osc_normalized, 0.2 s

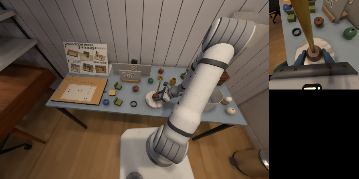R 424 -52 74, 30 60 -74, 89 -45 0, 56. Base. Camera -2 146 752, 60 -3 -80, -6 -100 0

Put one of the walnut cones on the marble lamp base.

[0.001, 0.003, -0.072, 0.000, 0.000, 0.000, 0.15, 0.000, 0.000, 0.000]
